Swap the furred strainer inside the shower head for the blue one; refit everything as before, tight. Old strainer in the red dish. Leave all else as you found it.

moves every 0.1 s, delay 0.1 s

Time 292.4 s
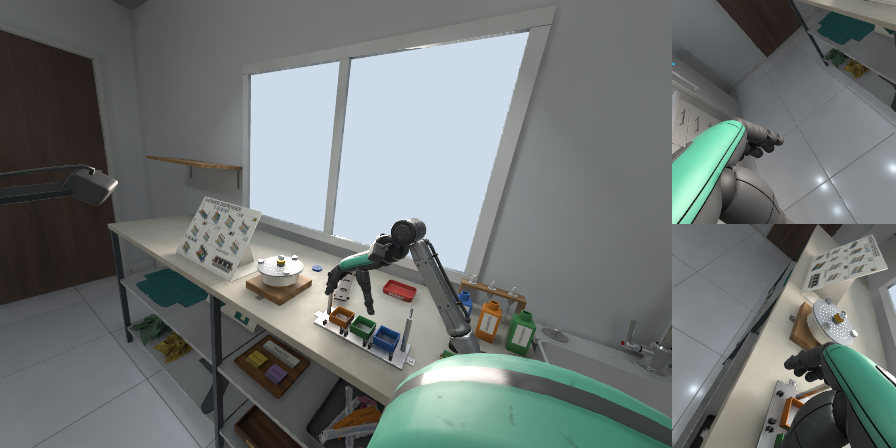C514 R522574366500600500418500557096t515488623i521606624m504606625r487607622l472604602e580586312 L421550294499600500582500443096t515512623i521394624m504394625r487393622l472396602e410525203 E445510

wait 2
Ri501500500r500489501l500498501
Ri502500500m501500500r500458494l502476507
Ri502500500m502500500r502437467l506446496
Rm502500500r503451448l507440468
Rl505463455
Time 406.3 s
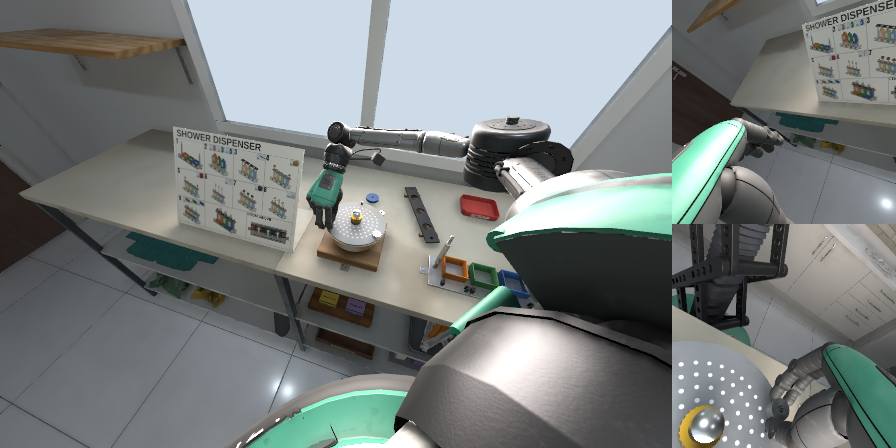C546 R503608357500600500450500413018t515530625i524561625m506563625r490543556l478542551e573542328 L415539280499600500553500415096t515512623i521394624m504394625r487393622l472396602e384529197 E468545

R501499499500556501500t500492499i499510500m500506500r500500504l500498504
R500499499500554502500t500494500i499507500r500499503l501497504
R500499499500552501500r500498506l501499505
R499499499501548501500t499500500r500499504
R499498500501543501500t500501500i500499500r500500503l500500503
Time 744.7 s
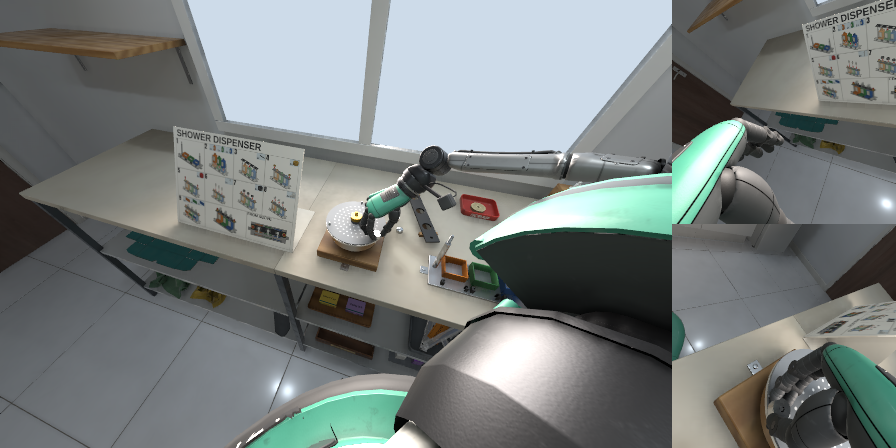C546 R535608347501600499400501493012t516534624i524559625m507562626r490542556l478542551e614531297 L415539280499600500553500415096t515512623i521394624m504394625r487393622l472396602e384528197 E468545

R501500502501540500500
R501500501501536500500
R500500501501535500500
R500500501500535500500e503504495
R500500500500536499500
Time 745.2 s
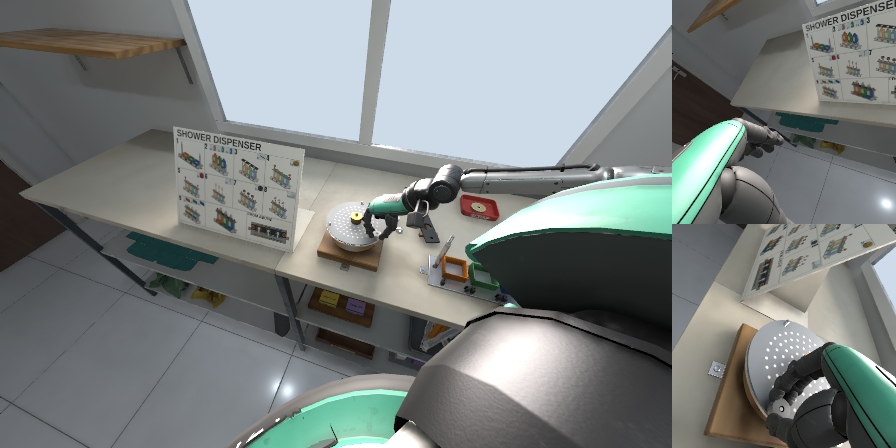C546 R534609346500600499419500559012t516534624i524558625m507562626r490543556l478542551e619528289 L415539280499600500553500415096t515512623i521394624m504394625r487393622l472396602e384528197 E468545

R500500500500543499500e497514507 Le501500500
R500500501500549500500
R501500501500546500500
R501499501500538500500
R501500501500532499500t501514496i498493498m499489496
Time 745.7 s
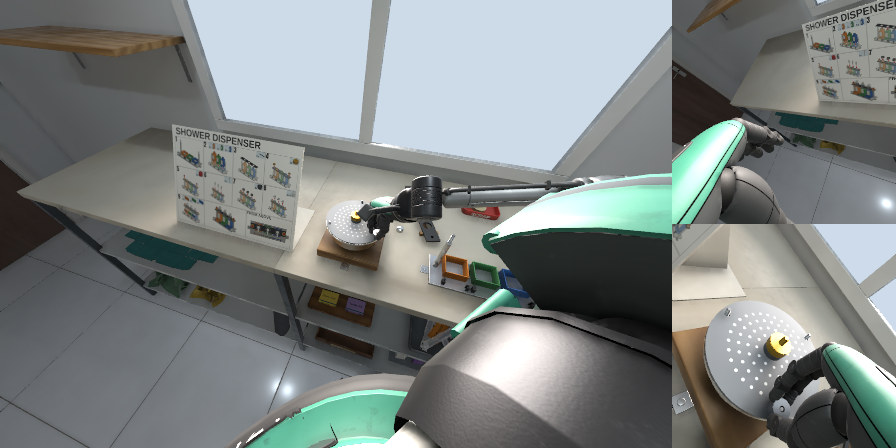C546 R534608346500600500480500598012t515534624i524558625m507562626r490543556l478542551e616532294 L415538280499600500553500415096t515512623i521394624m504394625r487393622l472396602e385527197 E468545

R502500501500531499500t502516494i498493497
R502500500500531500500t504519493i498492497m499488495e480504527
R502500500500531500500t505521492m499486494
R502500500499531499500
R503500500499531499500t507521492m498486494e475502525
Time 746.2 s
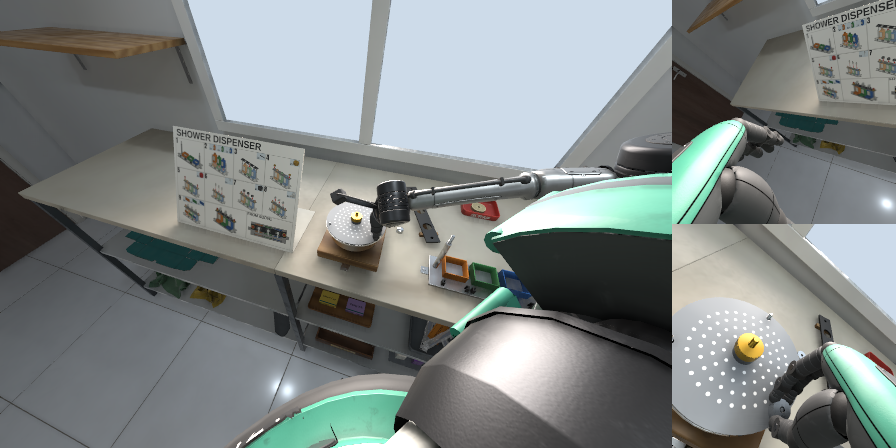C546 R534609347499600501533499594012t512533624i524557625m508563626r490543556l478542551e607536307 L415539280499600500553500415096t515512623i521394624m504394625r487393622l472396602e385528196 E468545

R503500499499532500500
R503500499499532500500
R502500499499532500500t510522493
R503500500499530499500
R503500499499521499500t513522493
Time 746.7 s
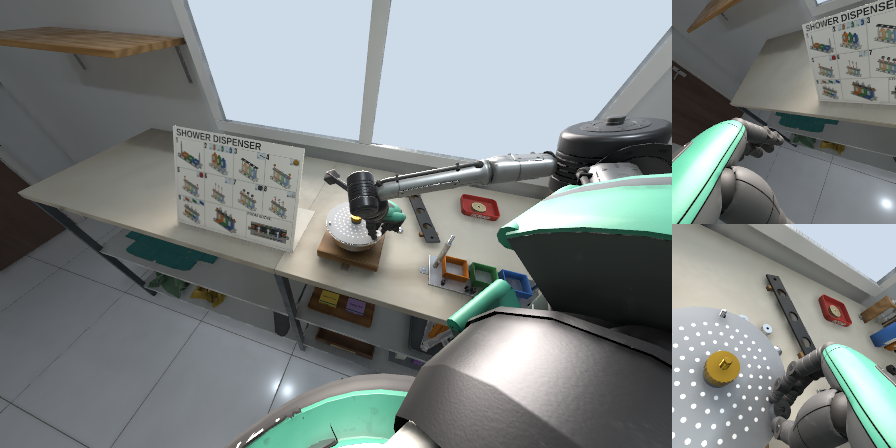C546 R534608347500600501577500564011t509533624i524555624m506563626r490543556l478542551e596537317 L415539280499600500553500415096t515512623i521394624m504394625r487393622l472396602e385528196 E468545

hold
Rt516522492m499486493
hold
Rt517523492
R502499499t510513497i499497499m500492497
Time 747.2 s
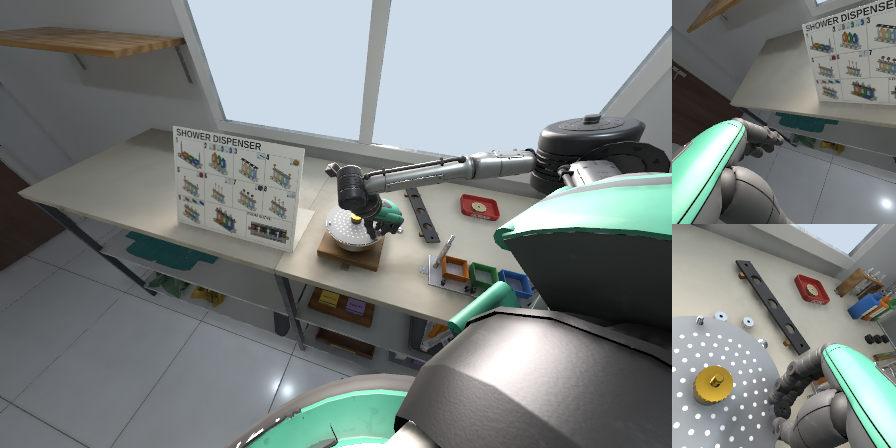C546 R534608347501600501587499550011t508533624i524554624m506562626r490543556l478542551e592538320 L415539280499600500553500415096t515512623i521394624m504394625r487393622l472396602e385528196 E468545

R501498499t501501500i500499500m500499500
Rt500499500i500501500m500501500
Rt500499500i500502500m500501500
R501496499t501499500i500503500m500502500
R500490499t501498500i500503500m500503500
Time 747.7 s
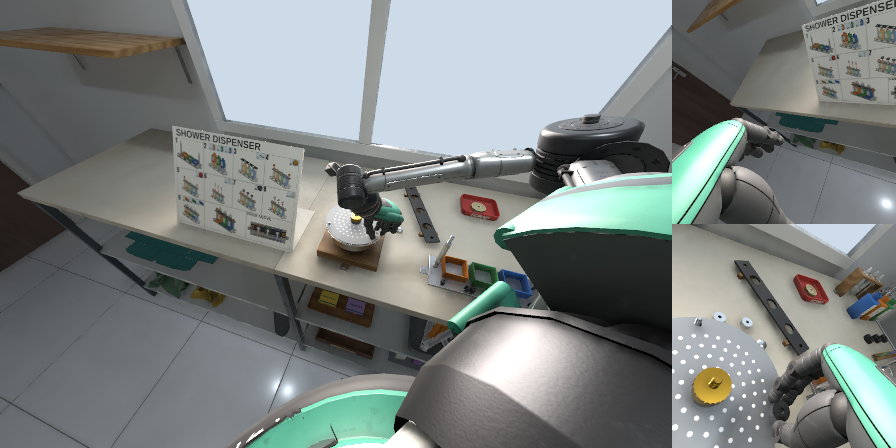C546 R534608347501600501587499549015t507530624i525557625m507564626r490543556l478542551e592537320 L415539280499600500553500415096t515512623i521394624m504394625r487393622l472396602e384528196 E468545

R501484501499496501500t504493500i500510500m500507500r500498502l500499501
R503482505500489501500t505492500i499513500m500507499r500498506l501498505
R507485510500483500500t505494500i499510501m500504499r500500505l500498504
R510491516500481500500r500500503l500500504
R513496519500480500500t502500500i500502500r500500502l500499504
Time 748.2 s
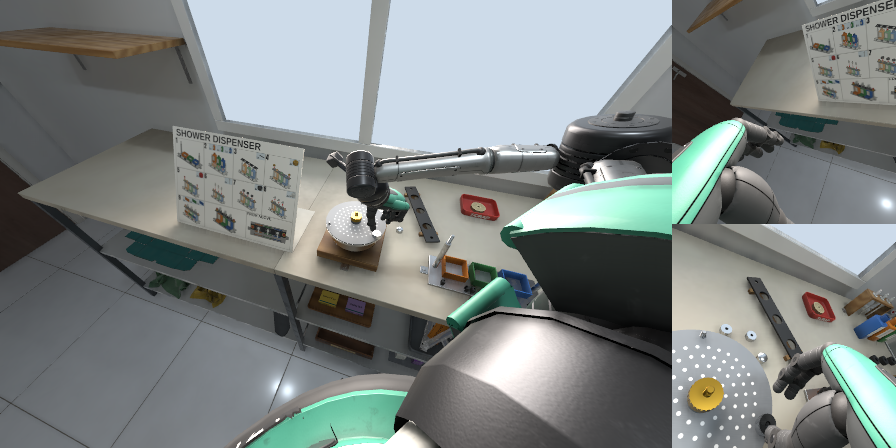C546 R536601350500600500578500563034t513522624i524570625m507571625r490541561l478540555e596535317 L415539280499600500553500415096t515512623i521394624m504394625r487393622l472396602e384528196 E468545

R514498521500480500500i500501500r500500502l501499504
R514497521500480500500r500500502
R514497521500481500500t501500500r500500502
R514498521500481500500r500500502l500500501
R514498521500481500500
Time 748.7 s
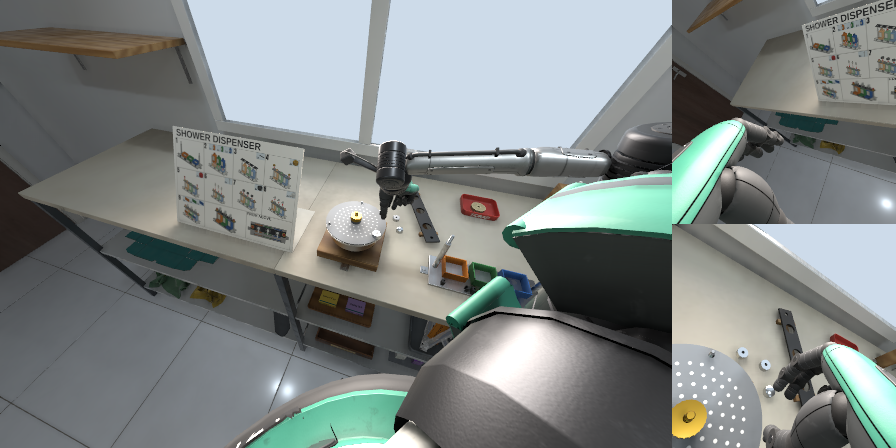C546 R543600361500600500553500585034t515522624i524572625m507571625r490541564l479539559e606534308 L415539280499600500553500415096t515512623i521394624m504394625r487393622l472396602e384528196 E468545

R513499520500480500500r500499502
R513500520501480500500
R514503520501480501500
R514507519501481501500
R512511518500481500500
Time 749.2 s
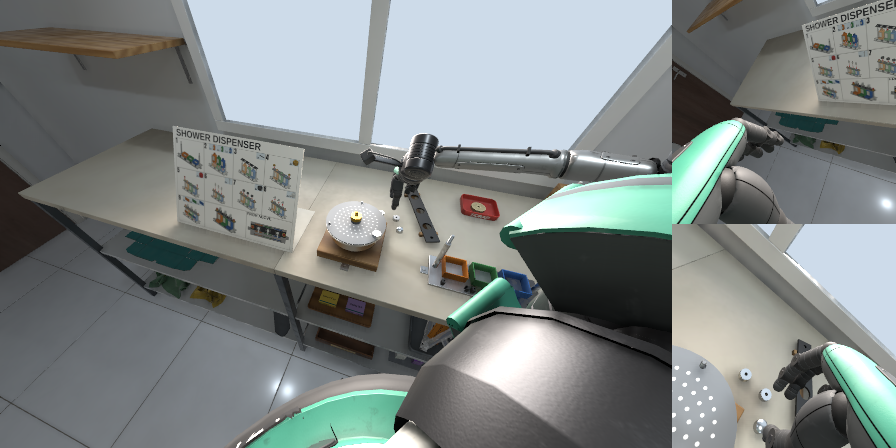C546 R550600371500600500520500598034t515522624i524572625m507571625r490540566l479539560e613533299 L415539280499600500553500415096t515512623i521394624m504394625r487393622l472396602e384528196 E468545

R511515516500480500500
R510517515500480500500
R509519513500481500500
R509520512501481500500
R509520511501481501500
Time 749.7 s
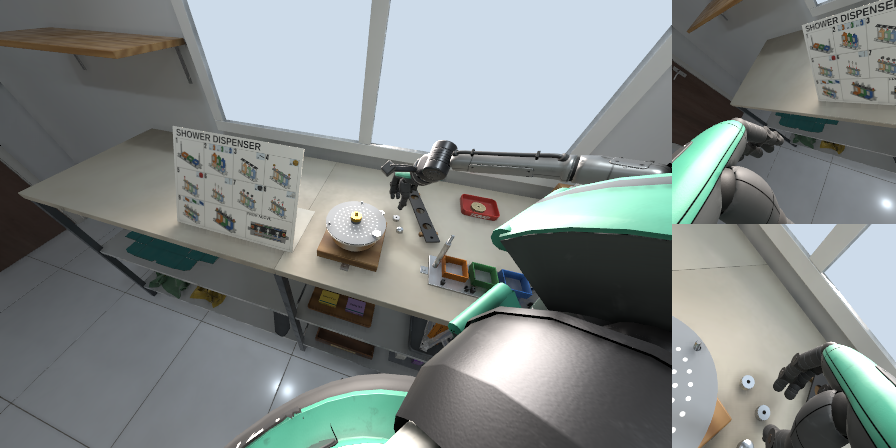C546 R554608379501600499486501599034t515522624i524572625m507571625r490540566l479539560e614533297 L415538280499600500553500415096t515512623i521394624m504394625r487393622l472396602e384528196 E468545

R509520512500480501500
R508520512500480500500
R507520511501481500500
R506520507501481500500
R504516504501484499500
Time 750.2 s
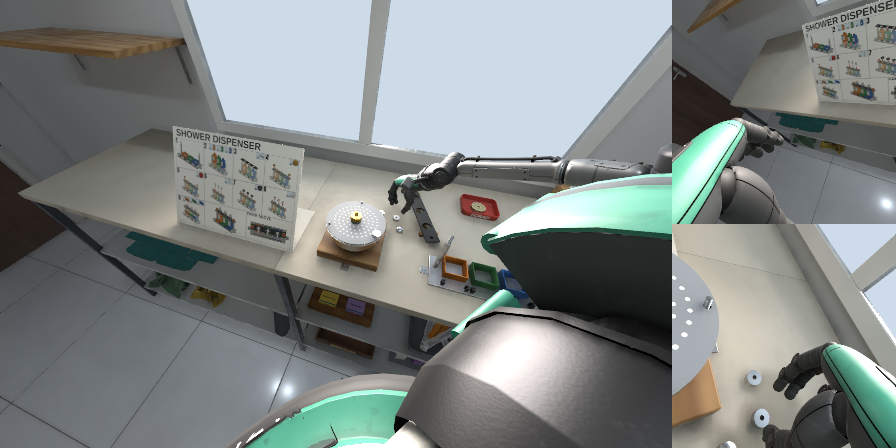C546 R558619385499600500454500589034t515522624i524572625m507571625r490540566l479539560e613534300 L415538280499600500553500415096t515512623i521394624m504394625r487393622l472396602e384528196 E468545

R502509502501491499500
R500502501500497500500
R500500500
hold
R500501499
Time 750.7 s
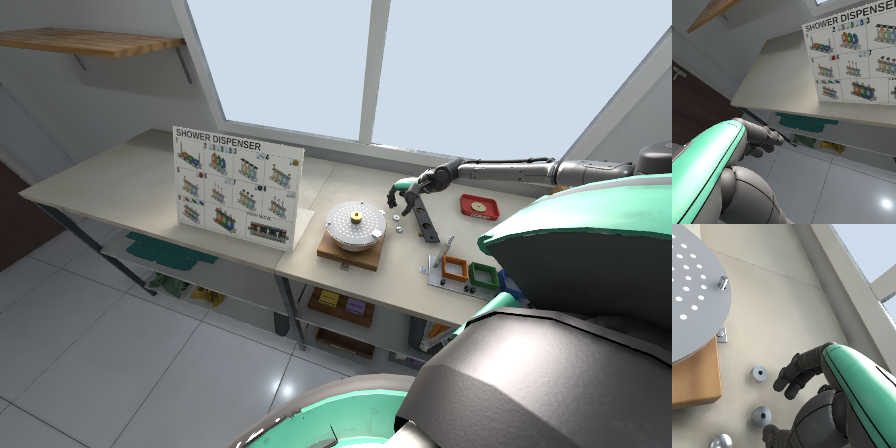C546 R559622386500600500444500583034t515522624i524572625m507571625r490540566l479539560e611535302 L415538280499600500553500415096t515512623i521394624m504394625r487393622l472396602e384528197 E468545

R500510498
R501521498
R501525499
R500521500
R500512500
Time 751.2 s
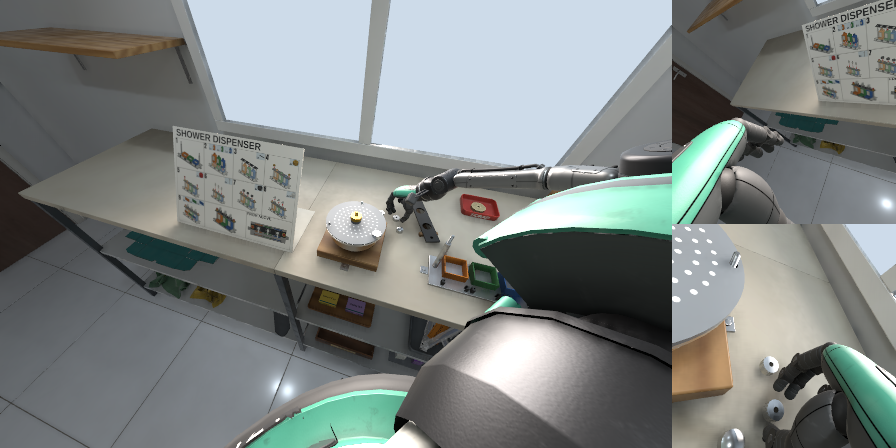C546 R559630385500600500444500583034t515522624i524572625m507571625r490540566l479539560e609536304 L415538280499600500553500415096t515512623i521394624m504394625r487393622l472396602e384528196 E468545

R500505500
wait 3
R500501500
hold
hold
Rt500504500i500495500m500495500
hold
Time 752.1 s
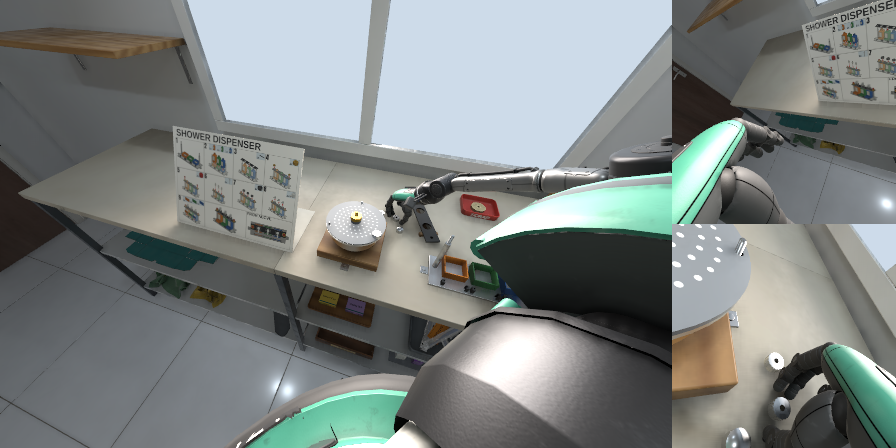C546 R559632385500600500444500583034t515522624i524571625m507571625r490540566l479539560e608537305 L415539280499600500553500415096t515512623i521394624m504394625r487393622l472396602e384528197 E468545

Rt500505500i500495500m500495500
Rt500504500i500495500m500495500
Rt500504500i500495500m500495500
Rt500505500i500494500m500495500
Rt500505500i500494500m500495500
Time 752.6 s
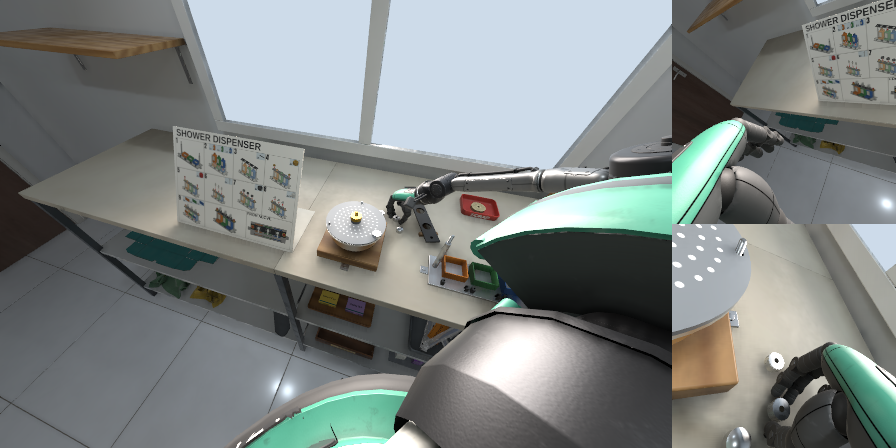C546 R559632385500600500444500583023t515526624i524564626m507563625r490540566l479539560e608537305 L415538280499600500553500415096t515512623i521394624m504394625r487393622l472396602e384528197 E468545

Rt500506500i500494500m500495500
Rt500501500i500494500m500499500
Ri500494499
R500501500t500508498i499497499m499496498r500500499
Rt501517496i498495498m499492497r500500498l500501498
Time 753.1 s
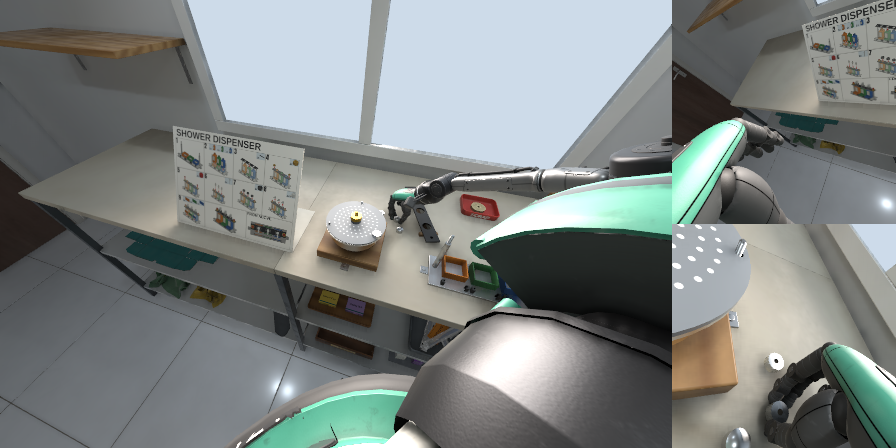C546 R559632386500600500444500583016t515527625i524556626m507560626r490540566l479539560e608537305 L415539280499600500553500415096t515512623i521394624m504394625r487393622l472396602e384528197 E468545

Rt502524493i498493497m499490496r500500497l501500497
R500498500t503524492i498491496r500500497l501501497
R500492500i498490496m500489495r500500497l501501497
R500484501500496500500m500488495r500500497
R500476500500488499500t501518494i498491496m500489495r500500497l500500498
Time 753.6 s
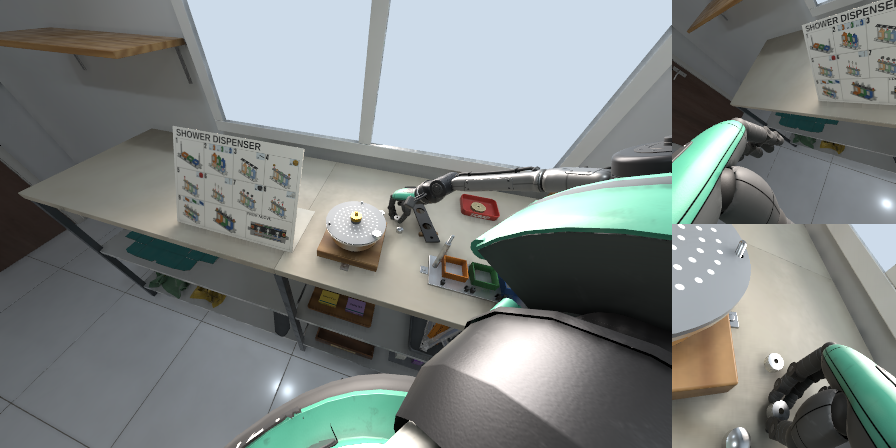C546 R559631385500600500444500583012t515531625i524556626m506559626r490540562l479540556e609537305 L415538280499600500553500415096t515512623i521394624m504394625r487393622l472396602e384528196 E468545

R497471499500482500500t501515495i498492497m499491496r500500497l500500498
R494470497500480500500l500500498
R491471496500479500500t502518494m499490495r500501497l500501498
R488473495500479500500t502519494i498491497l500501498
R487474494500480500500t502521493i498490496m500489495
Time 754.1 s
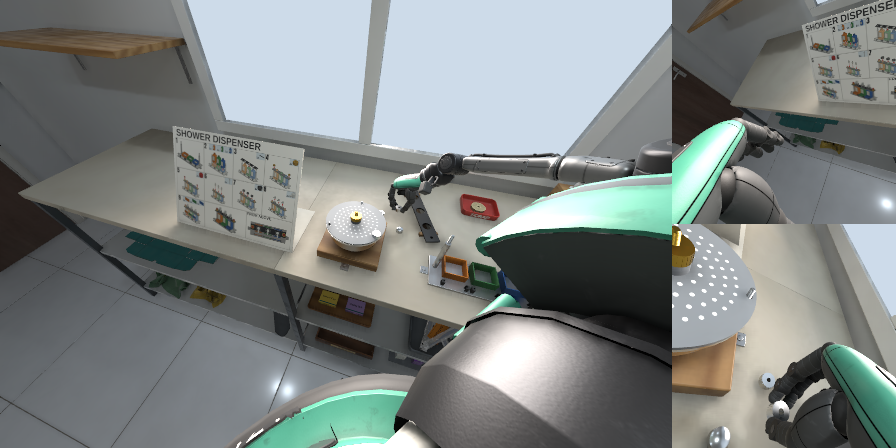C546 R557618384500600500423500564013t515530624i524556625m506559626r490540558l479541553e611534302 L415538280499600500553500415096t515512623i521394624m504394625r487393622l472396602e384528197 E468545

R486475493499480500500t502522493m500488495r499501499l500501499
R485475492499479500500
R485475492499479500500r499502499
R483477492500480500500
R481479491500480500500
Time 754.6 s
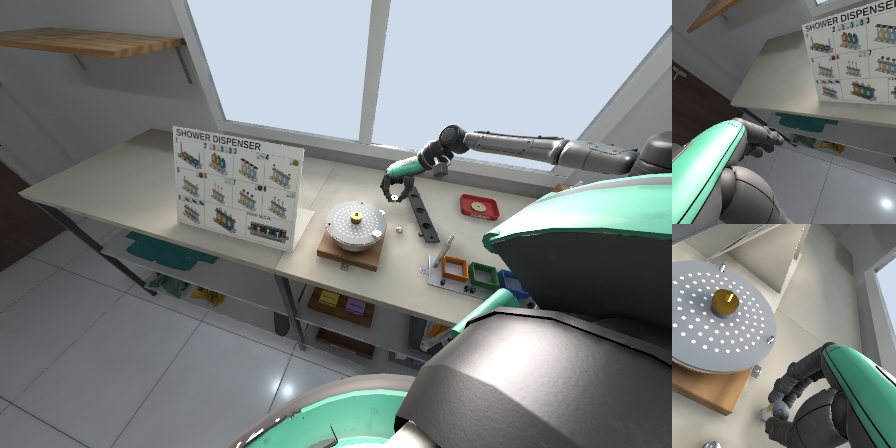C546 R550605381500600500405500533013t515530624i524556625m507559626r490542556l478542551e610534304 L415538280499600500553500415096t515512623i521394624m504394625r487393622l472396602e384528197 E468545

R479483489500480500500
R477485488499480500500
R475488488499480500500
R474491488499479500500
R474493487500479500500
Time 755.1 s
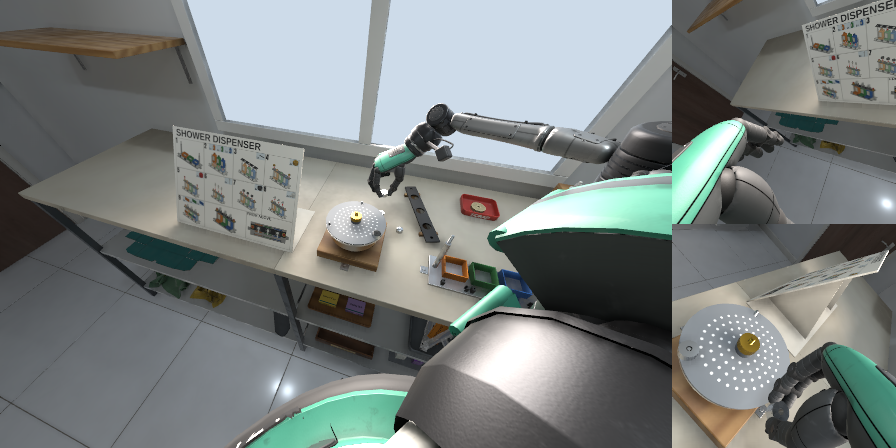C546 R539596375500600500400500498013t515530624i524556625m507559626r490543556l478542551e605534309 L415538280499600500553500415096t515512623i521394624m504394625r487393622l472396602e384528197 E468545

R474495486500480500500
R473495486500480500500e484499515
R473497486499480500500
R473497487499480500500
R474499486499480500500
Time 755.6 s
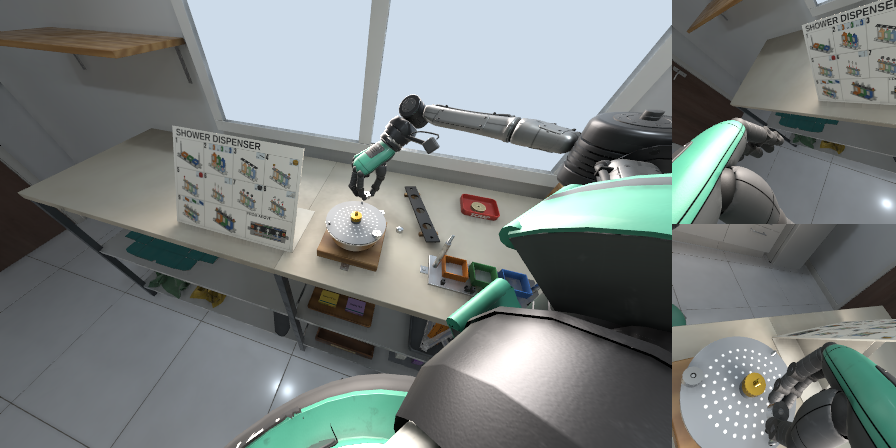C546 R526593368500600500407500463013t515530624i524556625m507559626r490543556l478542551e598534316 L415538280499600500553500415096t515512623i521394624m504394625r487393622l472396602e384528197 E468545

R474500487500479500500
R473500486500479500500
R473502486500480500500
R475507487500480500500
R477512488500480500500
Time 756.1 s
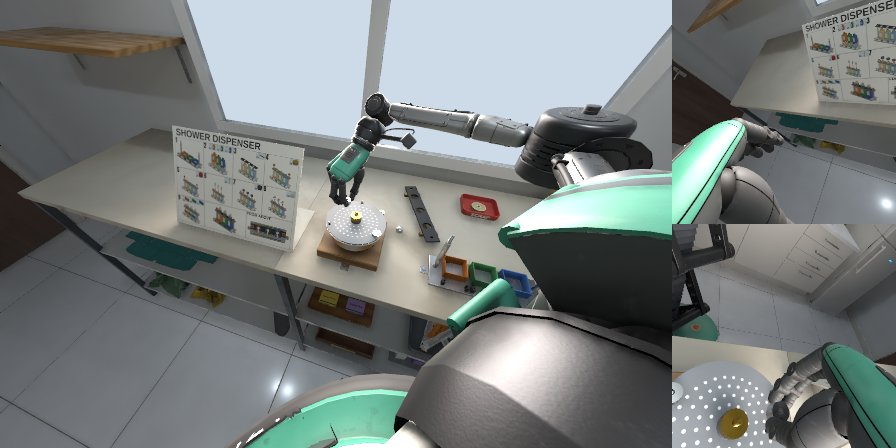C546 R512593361500600500426500432013t515530624i524556625m507559626r490543556l478542551e587536323 L415538280499600500553500415096t515512623i521394624m504394625r487393622l472396602e384528197 E468545

R478516489500480500500e473504511
R483519491500480500500
R491520495500479500500
R497516498500484500500
R499508500500492500500
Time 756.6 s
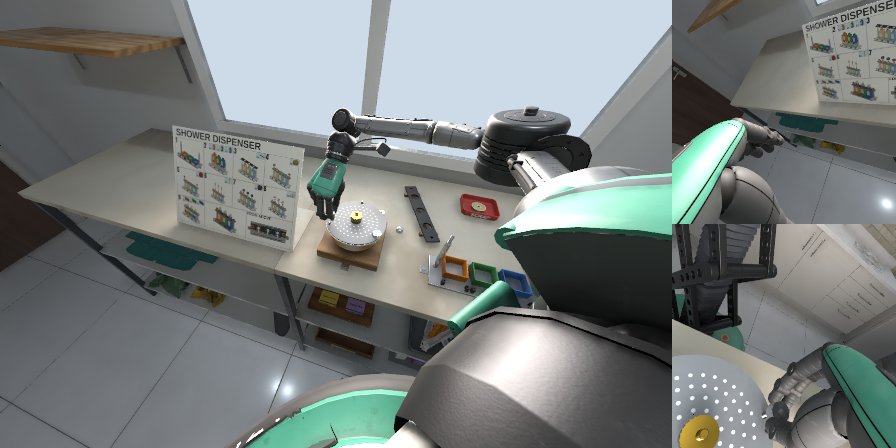C546 R503602357500600500455500411013t515530624i524556625m507559626r490543556l478542551e573539328 L415538280499600500553500415096t515512623i521394624m504394625r487393622l472396602e384528197 E468545

hold
hold
Ri498491497m498487494
R500499499
R499500498
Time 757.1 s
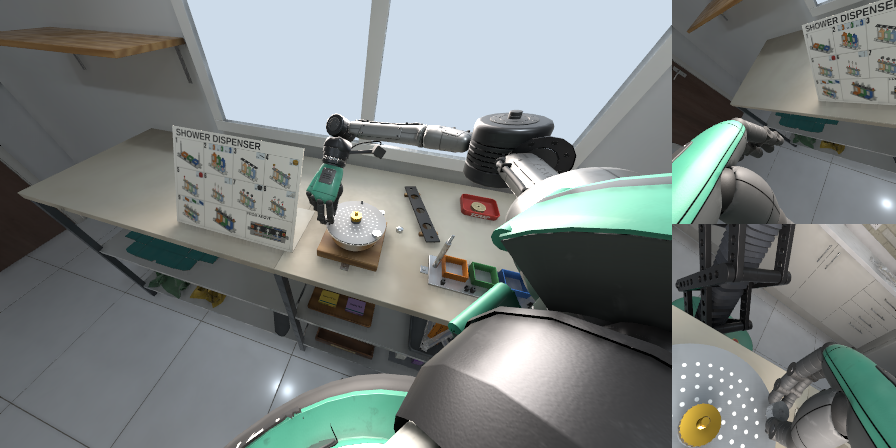C546 R503604357500600500461500408012t515530624i524556625m507559626r490543556l478542551e571540329 L415538280499600500553500415096t515512623i521394624m504394625r487393622l472396602e384528197 E468545

R498500497
Rt501519495i498492497m500489495
Rt501516496i498494498m501490496
hold
R500500500
